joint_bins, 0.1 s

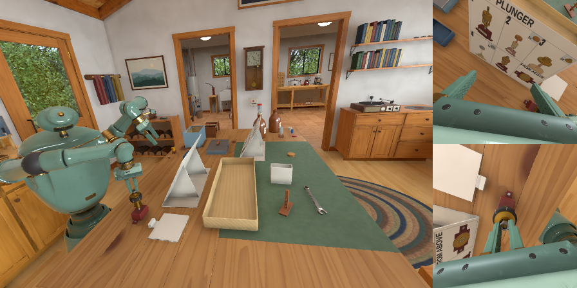R joints 121 -3 -104 56 146 -106 127, 594 22 157, 0 0 -100, -62 -78 0, 16. L joints 160 38 -122 105 139 -111 131, 528 263 318, 35 31 -88, 66 -75 0, 110. Torso joints 209. Base. Camera 1321 -393 630, -48 80 -36, 87 49 -8

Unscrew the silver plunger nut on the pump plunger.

123 129 138 128 121 120 90 0 128 128 128 128 128 128 128 255 128 128 128 128
